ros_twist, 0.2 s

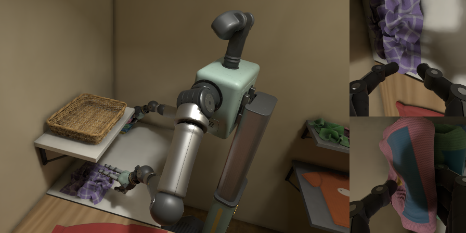R 718 -166 906, 77 18 -61, -58 -19 -79, 29, tips 0 -24 145, 23 23 147, 0 23 146, -23 22 146. L 374 327 897, 70 9 -71, -70 -8 -71, 24, tips 0 22 145, 23 -99 132, 0 -20 146, -23 -102 129. Base. Camera -191 911 1833, 38 -76 -53, -85 -52 13

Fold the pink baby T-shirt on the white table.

right_twist: {linear: {x: 0.009, y: 0.003, z: 0.011}, angular: {x: 0.00, y: 0.00, z: 0.00}}
right_gripper: {position: 0.032}
right_thumb: {thumb_x: 0.000, thumb_y: 0.000, thumb_z: 0.000}
right_index: {index_x: 0.000, index_y: -0.005, index_z: 0.001}
right_middle: {middle_x: 0.000, middle_y: -0.006, middle_z: 0.002}
right_ring: {ring_x: 0.000, ring_y: 0.000, ring_z: 0.000}
left_twist: {linear: {x: 0.000, y: 0.000, z: 0.000}, angular: {x: 0.00, y: 0.00, z: 0.00}}
left_gripper: {position: 0.024}
left_thumb: {thumb_x: 0.000, thumb_y: 0.000, thumb_z: 0.000}
left_index: {index_x: 0.000, index_y: 0.000, index_z: 0.000}
left_middle: {middle_x: 0.000, middle_y: 0.000, middle_z: 0.000}
left_ring: {ring_x: 0.000, ring_y: 0.000, ring_z: 0.000}
cmd_vel: {linear: {x: 0.000, y: 0.000}, angular: {z: 0.00}}
